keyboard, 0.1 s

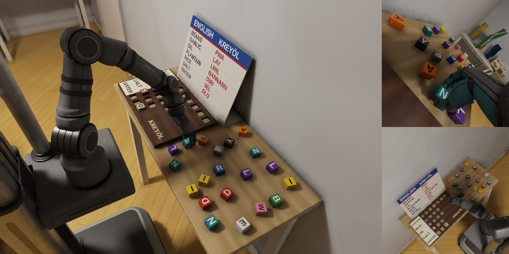R -10 730 681, 0 100 0, 54 0 -84, 27, tips 13 18 104, 18 57 105, 3 59 105. Base. Camera 755, 0 69 72, 100 0 0

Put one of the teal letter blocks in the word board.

> r9 x16 middle 0 -1 0
